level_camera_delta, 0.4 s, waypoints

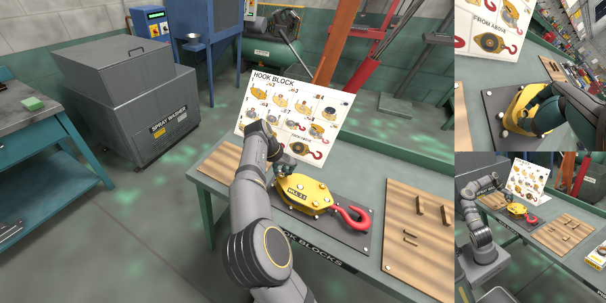R 190 521 425, -1 100 1, 100 1 -6, 9, tips 13 24 104, 13 54 106, 6 37 53. Base. Camera 589, 0 70 72, 100 0 0

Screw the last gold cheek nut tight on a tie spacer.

R500497500500421500507t500496500i500507499m500499504 B500500500
